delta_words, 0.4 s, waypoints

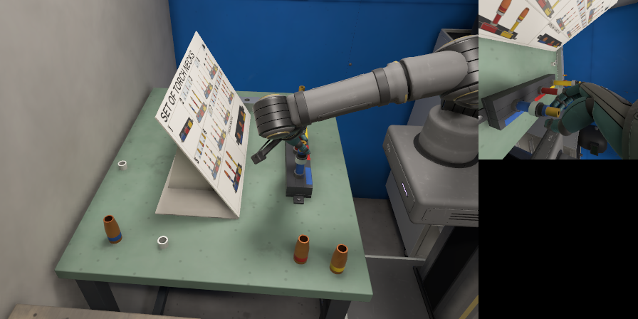R 144 499 645, 60 80 10, -15 -1 99, 24, tips 13 21 104, 20 57 105, 6 59 105. Base. Camera 627, 0 64 77, 100 0 0

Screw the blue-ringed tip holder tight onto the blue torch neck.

R tipaway 10 ccw 28 tipright 24 open 3t500499500i500502501m500500501 B500499500
